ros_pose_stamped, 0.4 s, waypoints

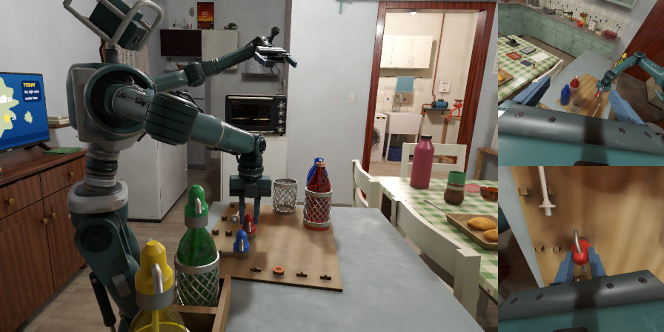R 357 -354 61, -1 0 -100, 95 -31 -1, 27. L 596 -9 500, -3 -93 -37, -100 4 0, 110. Base. Camera 37 -1167 421, 35 91 -23, 93 -36 2
right_pose: {position: {x: 0.3568, y: -0.3542, z: 0.0611}, orientation: {x: -0.809, y: -0.588, z: 0.001, w: 0.003}}
right_gripper: {position: 0.0266}
left_pose: {position: {x: 0.5957, y: -0.0086, z: 0.5001}, orientation: {x: 0.575, y: -0.596, z: 0.389, w: 0.404}}
left_gripper: {position: 0.1100}
base: {forward: 0.0000, left: 0.0000, turn_left: 0.000}

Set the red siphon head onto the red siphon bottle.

right_pose: {position: {x: 0.4078, y: -0.3615, z: 0.1353}, orientation: {x: -0.668, y: -0.744, z: 0.001, w: 0.003}}
right_gripper: {position: 0.0158}
left_pose: {position: {x: 0.5957, y: -0.0088, z: 0.5000}, orientation: {x: 0.575, y: -0.596, z: 0.388, w: 0.404}}
